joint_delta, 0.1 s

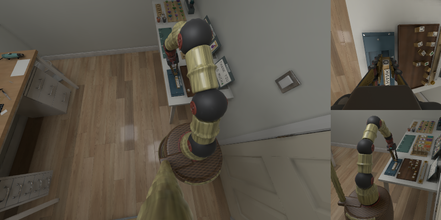R joints 1 29 29 77 -18 47 18, 672 -78 75, -2 -23 -97, -11 -97 23, 21. Torso joints 203. Base. Camera 34 177 869, 35 -9 -93, -25 -97 0

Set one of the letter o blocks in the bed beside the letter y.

R502499501501500499499490 B500500500
